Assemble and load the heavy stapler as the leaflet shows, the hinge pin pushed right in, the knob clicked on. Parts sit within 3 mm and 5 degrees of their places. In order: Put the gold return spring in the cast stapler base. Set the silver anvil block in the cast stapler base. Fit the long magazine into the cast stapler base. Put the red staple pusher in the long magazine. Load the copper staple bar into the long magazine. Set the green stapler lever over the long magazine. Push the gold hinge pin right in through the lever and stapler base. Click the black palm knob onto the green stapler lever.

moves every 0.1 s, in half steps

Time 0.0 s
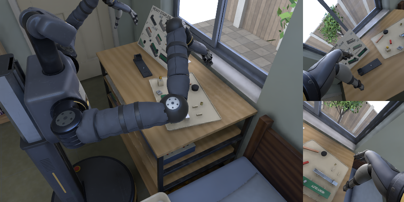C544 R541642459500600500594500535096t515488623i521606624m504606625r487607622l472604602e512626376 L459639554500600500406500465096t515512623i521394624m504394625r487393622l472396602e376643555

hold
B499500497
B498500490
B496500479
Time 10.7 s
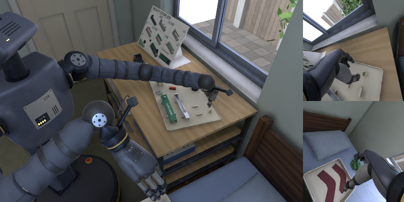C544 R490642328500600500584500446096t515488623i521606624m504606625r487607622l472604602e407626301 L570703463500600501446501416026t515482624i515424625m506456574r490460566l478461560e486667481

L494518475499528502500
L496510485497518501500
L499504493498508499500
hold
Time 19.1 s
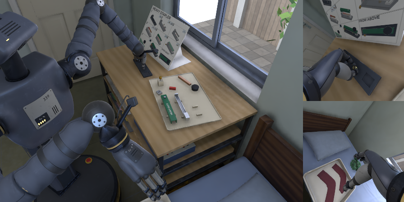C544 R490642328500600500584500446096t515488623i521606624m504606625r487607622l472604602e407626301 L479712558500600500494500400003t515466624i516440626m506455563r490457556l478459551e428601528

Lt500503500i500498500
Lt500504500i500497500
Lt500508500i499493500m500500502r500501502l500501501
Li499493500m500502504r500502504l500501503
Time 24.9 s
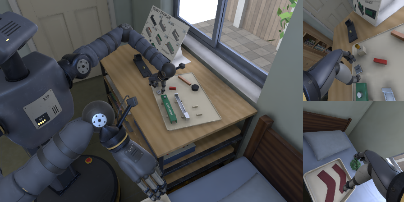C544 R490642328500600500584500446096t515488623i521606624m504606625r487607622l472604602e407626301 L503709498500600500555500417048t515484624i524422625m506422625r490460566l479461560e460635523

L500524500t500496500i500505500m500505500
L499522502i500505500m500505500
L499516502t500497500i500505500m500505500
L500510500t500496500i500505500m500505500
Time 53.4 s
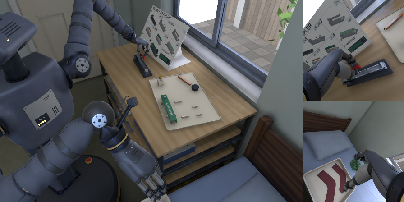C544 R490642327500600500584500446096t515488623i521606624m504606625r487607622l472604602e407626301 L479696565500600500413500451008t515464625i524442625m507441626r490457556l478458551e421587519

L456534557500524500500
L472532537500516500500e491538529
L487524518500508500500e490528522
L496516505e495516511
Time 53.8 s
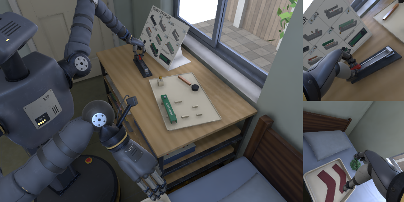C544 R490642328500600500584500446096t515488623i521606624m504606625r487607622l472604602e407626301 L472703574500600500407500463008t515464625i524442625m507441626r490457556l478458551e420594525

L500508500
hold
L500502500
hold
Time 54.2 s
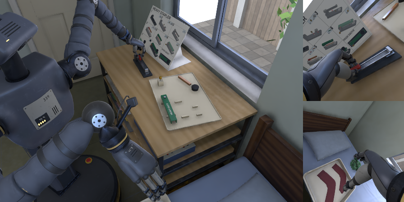C544 R490642327500600500584500446096t515488623i521606624m504606625r487607622l472604602e407626301 L472703574500600500407500463008t515464625i524442625m507442625r490457556l478458551e420595525

hold
hold
L503502499499500502500
L503504499498500508500
L505506498494500517500
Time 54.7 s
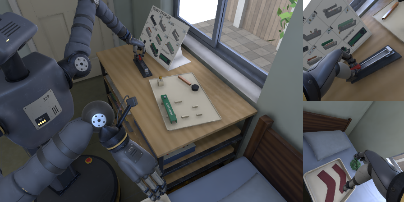C544 R490642328500600500584500446096t515488623i521606624m504606625r487607622l472604602e407626301 L472703574498600500407498463008t515465625i524442625m507442625r490457556l478458551e423595525

L511508496491498524500
L511512496489498524500
L507514494492498516500
L503508499496498509500
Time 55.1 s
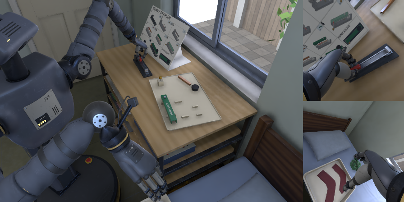C544 R491642328500600500584500446096t515488623i521606624m504606625r487607622l472604602e407626301 L474705573482598494409481463008t515464625i524442626m507441626r490457556l478458551e440595520

L500502500t502488496
L500502500
L502502501
L502502501503500495500
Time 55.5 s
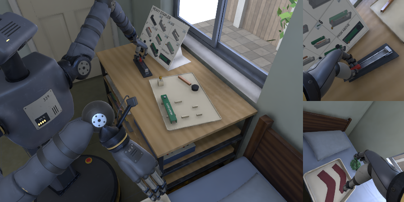C544 R490642328500600500584500446096t515488623i521606624m504606625r487607622l472604602e407626301 L474705573481598493409480463008t515464624i524442626m507441626r490457556l478458551e442596520

L497502501505500485500
L493500501508500477500
L489502499510500474500
L489504499507500479500
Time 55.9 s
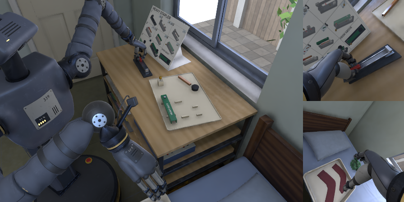C544 R490642328500600500584500446096t515488623i521606624m504606625r487607622l472604602e407626301 L473706574496600498407495462008t515464624i524442626m507441626r490457556l478458551e426596525

L493504501504500491500
hold
L499502502500500500500
hold
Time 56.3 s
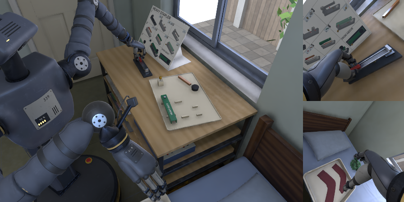C544 R490642327500600500584500446096t515488623i521606624m504606625r487607622l472604602e407626301 L473706574500600500407500463008t515465624i524442626m507442625r490457556l478458551e420597527

hold
hold
hold
Lt502491497i499505498m499504498
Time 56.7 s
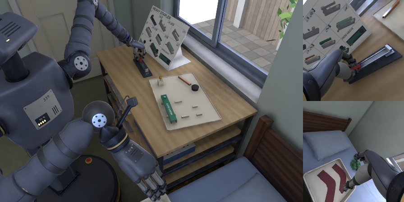C544 R490642327500600500584500446096t515488623i521606624m504606625r487607622l472604602e407626301 L473706574500600500407500463008t515465624i524442626m507442625r490457556l478458551e420597527

Lt501497499i500502499m500501499
Lt500501500i500499500m500499500
Lt500502500i500498500m500498500
Lt500503500i500496500m500496500
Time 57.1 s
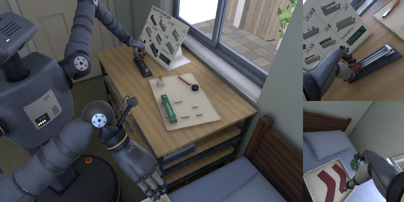C544 R490642328500600500584500446096t515488623i521606624m504606625r487607622l472604602e407626301 L473706574500600500407500462012t515467625i524440625m507440625r490457556l478458551e420597527

L500502500t500504500i500495500m500495500
Lt500511500i500489500m500487501r500502504l500501504
Lt500512500i500488500m500485500r500501504l500501503
Lm499490500r500502507l501502506
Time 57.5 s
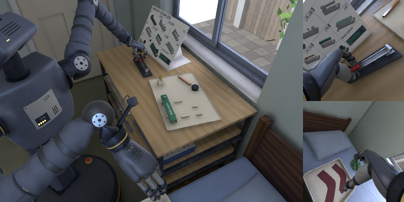C544 R490642328500600500584500446096t515488623i521606624m504606625r487607622l472604602e407626301 L473707574500600500407500462035t515477625i524428625m507427625r490458559l478459554e420598527

Lm499497500r500500504l500500503
Lr500500504l500500503
Lm500501500r500500502l500500502
Lr500500502
hold
L500498500r500500502l501500501
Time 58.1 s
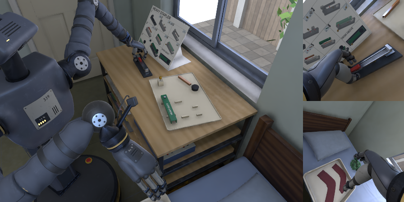C544 R490642328500600500584500446096t515488623i521606624m504606625r487607622l472604602e407626301 L473707574500600500407500462039t515480625i524426625m506426625r490459564l478460558e420598527

L500492500r500501501
L501484498r500501501
L507474494l500501501
L518464486500498500500
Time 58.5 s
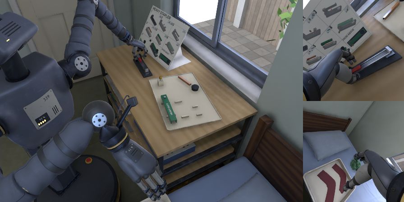C544 R490642328500600500584500446096t515488623i521606624m504606625r487607622l472604602e407626301 L473703574500600500407500462039t515480625i524426625m506426625r490460566l479460559e421595525

L540458470500496500500
L563458454500494500500
L583466440500490500500
L597476430500490500500
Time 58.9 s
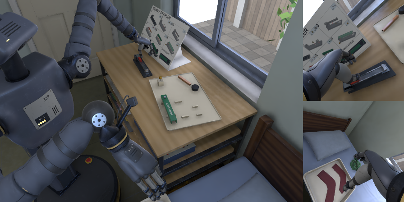C544 R490642328500600500584500446096t515488623i521606624m504606625r487607622l472604602e407626301 L483696567500600500409500459039t515480625i524426625m506426625r490460566l478461560e428587519

L603486426500490500500
L604494427500488500500
L604498427500488500500
L605500426500490500500
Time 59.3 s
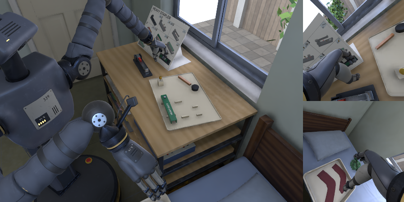C544 R490642328500600500584500446096t515488623i521606624m504606625r487607622l472604602e407626301 L508693549499600500413500450039t515480625i524426625m506426625r490460566l478461560e443585511

L605506426501490498500
L602516428499490497500
L597530433498490499500
L591542437500490500500e577544463
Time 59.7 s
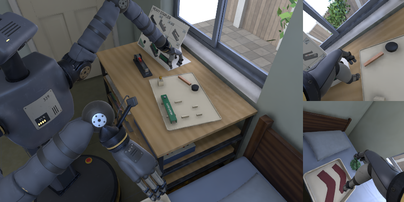C544 R490642328500600500584500446096t515488623i521606624m504606625r487607622l472604602e407626301 L528696535500600500417500444039t515480625i524426625m506426625r490460566l478461560e463589497

L573546448500492500500e538550509
L551540466499494497500
L527528484
L512516493
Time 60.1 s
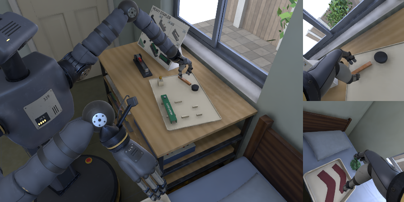C544 R490642328500600500584500446096t515488623i521606624m504606625r487607622l472604602e407626301 L542706525500600500420500440039t515480625i524426625m506426625r490460566l478461560e470598498

L505506498
hold
L500500500500500500500
hold
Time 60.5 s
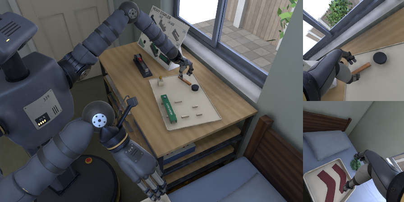C544 R490642328500600500584500446096t515488623i521606624m504606625r487607622l472604602e407626301 L543707525500600500420500440039t515480625i524426625m506426625r490460566l478461560e471599499

hold
hold
L498502499t500495500i499505500m500505500
L497508501
L497516501t500495500i500505500m500505500
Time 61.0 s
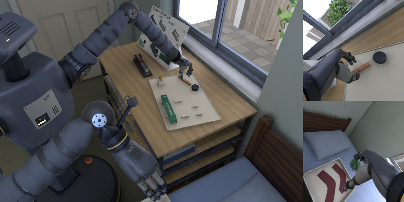C544 R490642328500600500584500446096t515488623i521606624m504606625r487607622l472604602e407626301 L543707525500600500420500440033t515477625i524429625m506429625r490460566l478461560e471600500

L499522502t500495500i500505500m500505500
L500524500t500496500i500505500m500505500
L500520500t500496500i500505500m500505500e506516507
L498516499t500495500i500505500m500505500
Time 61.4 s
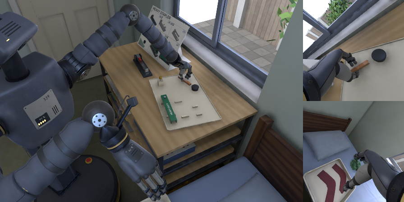C544 R490642328500600500584500446096t515488623i521606624m504606625r487607622l472604602e407626301 L543712525500600500420500440022t515472625i524435625m506435625r490460566l478461560e471603502

L500510500t500495500i500505500m500505500
L500504500t500495500i500505500m500505500
Lt500495500i500505500m500505500
Lt499495500i500505500m500505500
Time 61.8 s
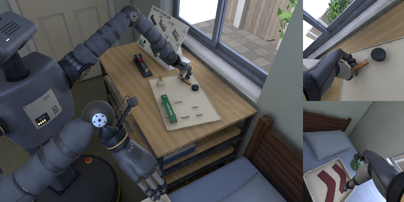C544 R490642328500600500584500446096t515488623i521606624m504606625r487607622l472604602e407626301 L543714525500600500420500440011t516467625i524441626m506441625r490460566l478461560e471605503

Lt499500500m500500499
Lt500494498i499502499m500502499
Lt501489496i499504498m500504498r500500497l501499498
Lt502485495i499505498m500506498
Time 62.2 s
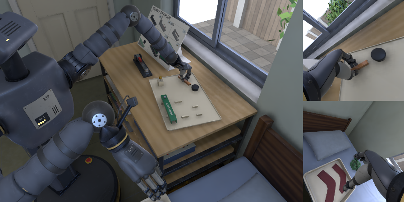C544 R490642328500600500584500446096t515488623i521606624m504606625r487607622l472604602e407626301 L543714525500600500420500440010t515467625i524442626m506441625r490460566l478461560e471605503

Li499506498r500500497l501499497
Li499507498m499507497r500500497l501500497
Lr500500497
Lr500500497l500500498
